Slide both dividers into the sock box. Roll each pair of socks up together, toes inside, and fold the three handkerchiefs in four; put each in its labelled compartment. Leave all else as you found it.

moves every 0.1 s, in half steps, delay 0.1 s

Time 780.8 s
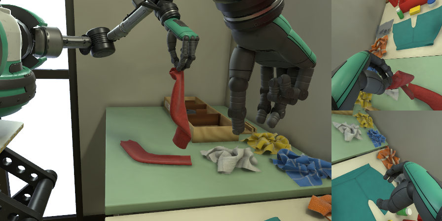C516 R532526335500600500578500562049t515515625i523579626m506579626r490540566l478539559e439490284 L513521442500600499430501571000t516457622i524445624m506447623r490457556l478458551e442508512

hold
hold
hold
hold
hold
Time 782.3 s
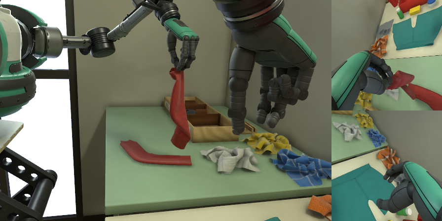C516 R532526335500600500578500562049t515515625i523579626m506579626r490540566l478539559e439490284 L513521442500600499430501571000t516457622i524445624m506447623r490457556l478458551e442508512

hold
hold
hold
hold
hold
hold
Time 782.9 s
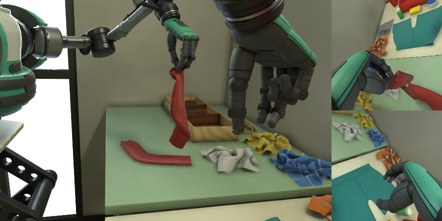C516 R532526335500600500578500562049t515515625i523579626m506579626r490540566l478539559e439490284 L513521442500600499430501571000t516457622i524445624m506447623r490457556l478458551e442508512

hold
hold
hold
hold
hold
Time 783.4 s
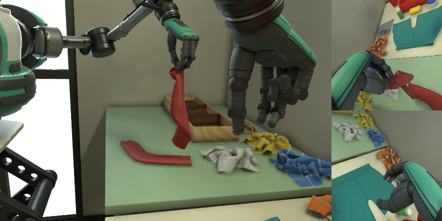C516 R532526335500600500578500562049t515515625i523579626m506579626r490540566l478539559e439490284 L513521442500600499430501571000t516457622i524445624m506447623r490457556l478458551e442508512

hold
hold
L504502498502506501500
L510504497502510501500
L514506495500512500500
L514506495501512498500
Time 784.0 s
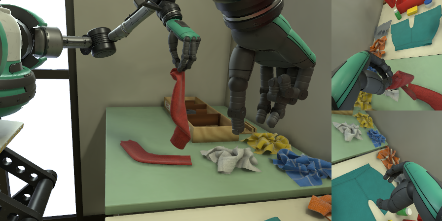C516 R532526335500600500578500562049t515515625i523579626m506579626r490540566l478539559e439490284 L514522442499600500433500574000t516457622i524445624m506447623r490457556l478458551e443509511

L512506494501514498500
L512506494500514500500
L514506495500512500500
L514504495500512500500
L511504496500512500500
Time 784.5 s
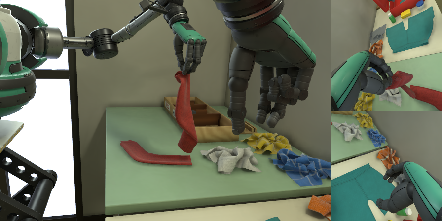C516 R532526335500600500578500562049t515515625i523579626m506579626r490540566l478539559e439490284 L517523440500600500442500582000t516457622i524445624m506447623r490457556l478458551e446510508

L511504496500512500500
L512506494501514498500
L514506495501514498500
L514506495500512500500
L514504495500512500500
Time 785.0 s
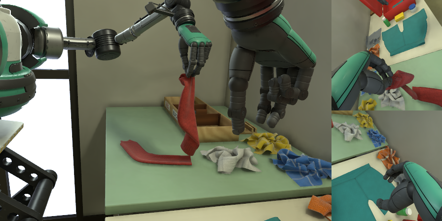C516 R532526335500600500578500562049t515515625i523579626m506579626r490540566l478539559e439490284 L521525439500600501452499588000t516457622i524445624m506447623r490457556l478458551e449510504

L512504494500512500500
L511504496500512500500
L512506497500512500500
L511506496500512500500
L505508496500510500500
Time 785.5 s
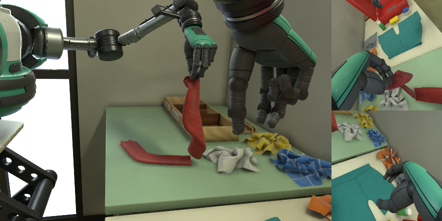C516 R532526335500600500578500562049t515515625i523579626m506579626r490540566l478539559e439490284 L524526438500600500461499592000t516457622i524445624m506447623r490457556l478458551e452510500

L500510497
L496512499
L493512500
L493514500500502500500
L491512498
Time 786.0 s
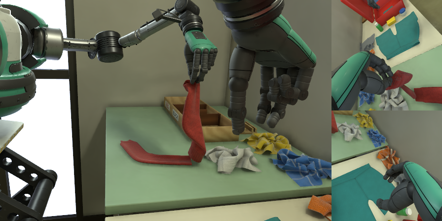C516 R532526335500600500578500562049t515515625i523579626m506579626r490540566l478539559e439490284 L523529437500600501465499593000t516457622i524445624m506447623r490457556l478458551e452512499

L484510501
L474506501e483504523
L468506503e480504527
L466506502500498500500
L469506502
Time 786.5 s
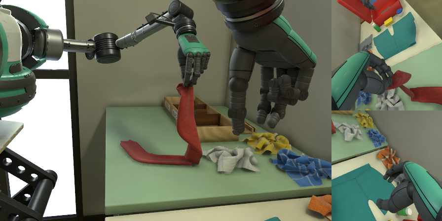C516 R532526335500600500578500562049t515515625i523579626m506579626r490540566l478539559e439490284 L518532438500600501465499594000t516457622i524445624m506447623r490457556l478458551e449513503

L470504500
L467506501
L466506502500498500500
L468510506500496500500
L468512509499496502500
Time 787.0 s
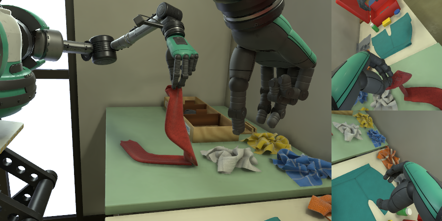C516 R532526335500600500578499562049t515515625i523579626m506579626r490540566l478539559e439490284 L510533438500600501463499593000t516457622i524445624m506447623r490457556l478458551e444515509

L467514511499494502500
L466514512499494502500
L466514512500494500500
L466514512500494500500
L466514512500494500500
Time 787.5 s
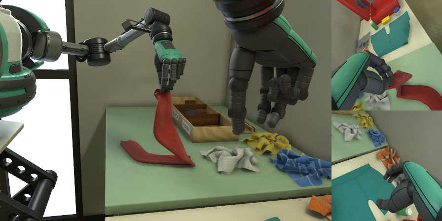C516 R532526335500600500578500562049t515515625i523579626m506579626r490540566l478539559e439490284 L502537441500600500459500591000t516457622i524445624m506447623r490457556l478458551e437518515

L469514512500494500500
L481508509
hold
hold
hold
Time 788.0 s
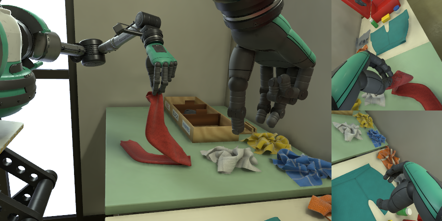C516 R532525335500600500578500562049t515515625i523579626m506579626r490540566l478539559e439490284 L497539443500600500456500590000t516457622i524445624m506447623r490457556l478458551e432519519

hold
hold
hold
hold
L488510506500498500500
L475522514
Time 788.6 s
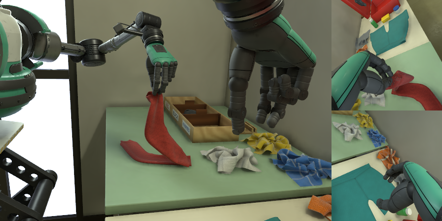C516 R532526335500600500578500562049t515515625i523579626m506579626r490540566l478539559e439490284 L497539443500600500456500590000t516457622i524445624m506447623r490457556l478458551e432519519

L466528519499496502500
L466528519e458500523
L469528519499496502500
L470528517
L473532520500498500500
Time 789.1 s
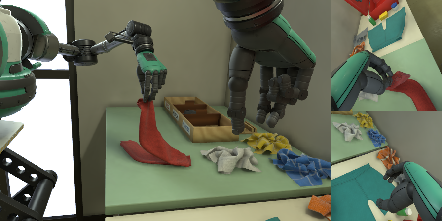C516 R532526335500600500578500562049t515515625i523579626m506579626r490540566l478539559e439490284 L489546447499600500453500588000t516457622i524445624m506447623r490457556l478458551e423520524

L476534522500498500500
L477536525
L477536525
L477538525500498500500
L477538525
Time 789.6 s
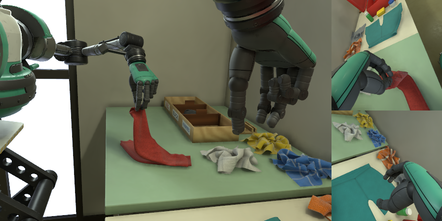C516 R532526335500600500578499562049t515515625i523579626m506579626r490540566l478539559e439490284 L483555453500600500452500588000t516457622i524445624m506447623r490457556l478458551e412520528

L481540526
L485540527
L487542528
L487542528500502500500
L487542528
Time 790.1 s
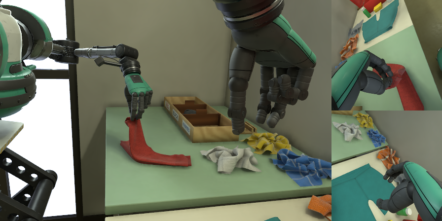C516 R532526335500600500578499562049t515515625i523579626m506579626r490540566l478539559e439490284 L479565459500600500452500587000t516457622i524445624m506447623r490457556l478458551e403520530

L488540526500502500500
L491538523500502500500
L493538520500504500500
L496536519
L496536519500504500500
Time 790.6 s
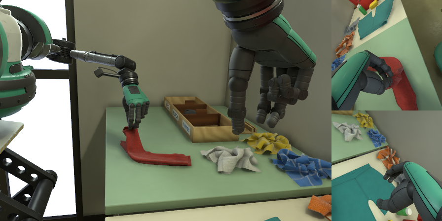C516 R532526335500600500578499562049t515515625i523579626m506579626r490540566l478539559e439490284 L477575465500600500454500589000t516457622i524445624m506447623r490457556l478458551e397519531

L494534518
L493532517
L496520512500502500500
hold
L500500500
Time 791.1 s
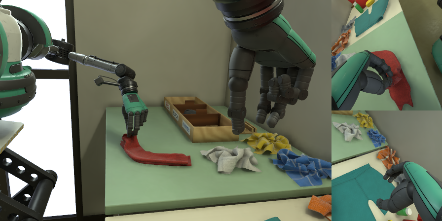C516 R532526335500600500578499562049t515515625i523579626m506579626r490540566l478539559e439490284 L475582469499600500456500590000t516457622i524445624m506447623r490457556l478458551e395520531

hold
hold
L498510506
L497520510501500498500
L497526515
L497526515
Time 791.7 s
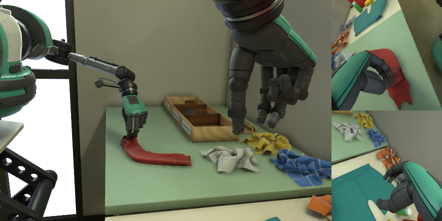C516 R532526335500600500578500562049t515515625i523579626m506579626r490540566l478539559e439490284 L475585470500600500456500590000t516457622i524445624m506447623r490457556l478458551e395520531

L497522510
L496518505
L498516503
L498514503
L499508502
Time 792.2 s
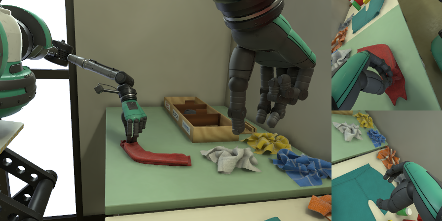C516 R532526335500600500578500562049t515515625i523579626m506579626r490540566l478539559e439490284 L474590472500600500456500590000t516457622i524445624m506447623r490457556l478458551e394521531

hold
L500500500
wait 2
L499500502t501486495i498507498m500505498r500500501
L498500503500498500500t500495498i499502499m500501500r500501502l501502503
L498500506t499507502i500496501m500494502r500501505l501502506
Lt499509502m500494502r500502505l501502507
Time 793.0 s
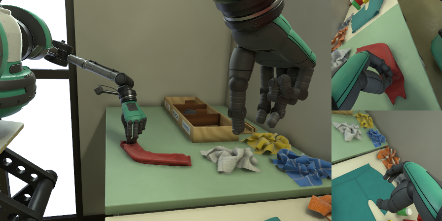C516 R532526335500600500578500562049t515515625i523579626m506579626r490540566l478539559e439490284 L474591473500600500456500590000t516457622i523445625m506446623r490457557l478458552e394521531

L498498506t499515502i501491501m500489502
L496498505t499506501i500497501m500496501r500500502l500501503
L496498505t500507500i500493500m500494500r500500502
L496498505t500501500i500498500m500499500
L498498506t500506500i500494500m500494500r500500502
